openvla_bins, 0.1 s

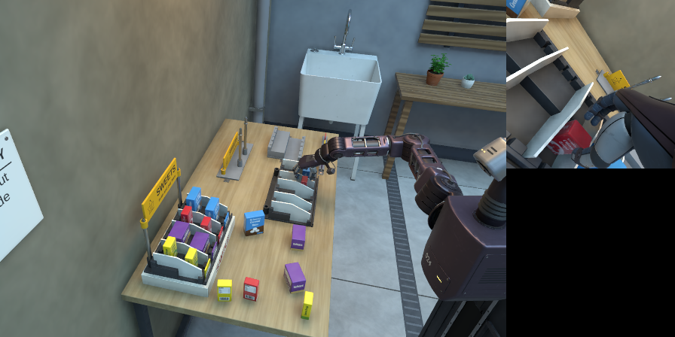R 204 33 1463, 0 66 75, -97 -17 15, 40, tips 12 13 104, 20 66 105, 6 66 106, -9 34 55, -18 33 50. Base. Camera 965, 4 -81 -58

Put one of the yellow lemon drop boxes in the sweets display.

122 128 114 128 119 122 127 128 128 128 128 128 128 128 128 128 128 128 128 128 128 128 128 128 128
